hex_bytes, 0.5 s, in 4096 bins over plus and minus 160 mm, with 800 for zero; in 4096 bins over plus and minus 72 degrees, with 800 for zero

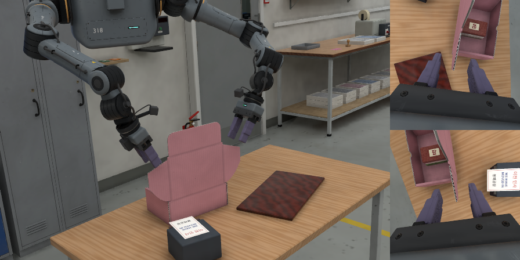R -163 479 1330, 38 89 26, 56 0 -83, 50. L 116 481 1517, -45 84 -30, -56 -1 83, 50. Base. Camera 1502, -2 28 96, 100 6 0

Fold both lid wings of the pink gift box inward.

7E07EDA507FE8537FAE4E7ED810A5C800853806E37800800800
